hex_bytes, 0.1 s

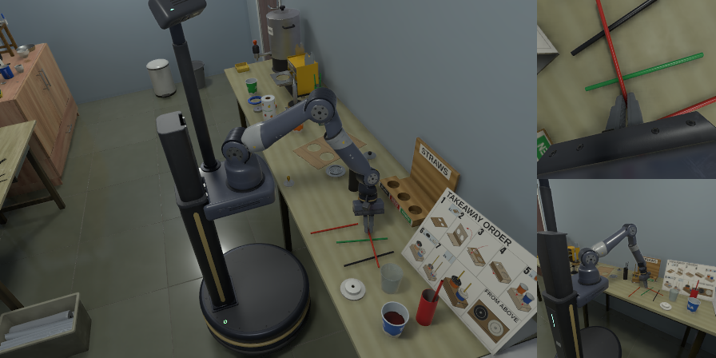R 274 1138 1025, 0 94 -34, -100 0 -1, 7. Base. Camera 1938, -7 63 77, 99 11 0

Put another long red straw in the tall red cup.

80C7FC7E0800800800ED1800800800
